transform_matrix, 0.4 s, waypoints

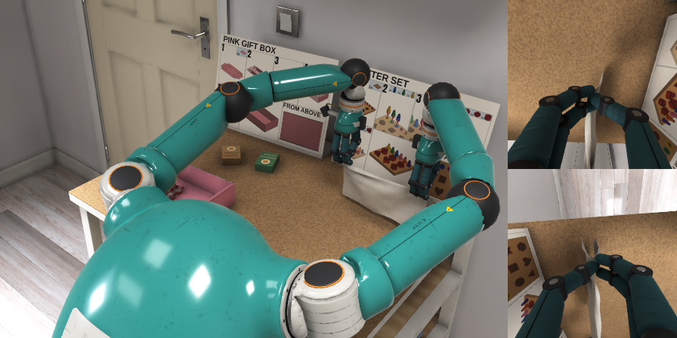R 631 -169 142, -1 0 -100, -100 5 1, 0, tips 0 -1 143, 12 13 145, -12 12 145. L 641 49 141, -1 0 -100, 100 -5 -1, 0, tips 0 5 141, 12 -4 144, -12 3 144. Base. Camera -496 -550 897, 67 53 -53, 62 -78 0
right matrix: -0.050 -0.999 -0.010 0.631 -0.999 0.050 -0.003 -0.169 0.003 0.010 -1.000 0.142; gripper: 0.000; thumb: 0.000 -0.001 0.143; index: 0.012 0.013 0.145; middle: -0.012 0.012 0.145
left matrix: 0.052 0.999 -0.007 0.641 0.999 -0.052 0.003 0.049 0.003 -0.007 -1.000 0.141; gripper: 0.000; thumb: 0.000 0.005 0.141; index: 0.012 -0.004 0.144; middle: -0.012 0.003 0.144
base: 0.000 0.000 0.000

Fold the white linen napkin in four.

right matrix: -0.051 -0.999 -0.010 0.631 -0.999 0.051 -0.002 -0.166 0.003 0.010 -1.000 0.146; thumb: 0.000 0.013 0.135; index: 0.012 0.002 0.140; middle: -0.012 0.001 0.141
left matrix: 0.052 0.999 -0.007 0.641 0.999 -0.052 0.004 0.052 0.003 -0.007 -1.000 0.145; thumb: 0.000 -0.004 0.136; index: 0.012 0.003 0.140; middle: -0.012 0.013 0.139
